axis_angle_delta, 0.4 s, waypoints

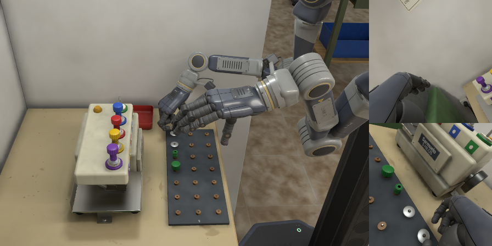R 465 -240 799, -5 10 -99, 90 43 0, 17, tips 17 24 106, 17 70 108, 7 44 74, -9 40 66, -21 39 60. L 467 191 1138, 47 0 -88, -88 -1 -47, 96, tips 15 12 123, 21 -106 124, 4 -106 125, -13 -107 122, -28 -104 102. Base. Camera 610 819 1661, -13 -78 -62, -99 14 4

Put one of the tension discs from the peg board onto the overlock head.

right position: 0.1 -0.1 -2.5; rotation: -0.99 0.10 -0.05 0.5; gripper: 1.7; thumb: 0.0 0.0 0.0; index: 0.0 0.0 0.1; middle: 0.0 0.0 0.0; ring: 0.0 0.0 0.0; little: 0.0 0.0 0.0
left position: 0.0 0.0 0.0
base: 0.0 0.0 0.0
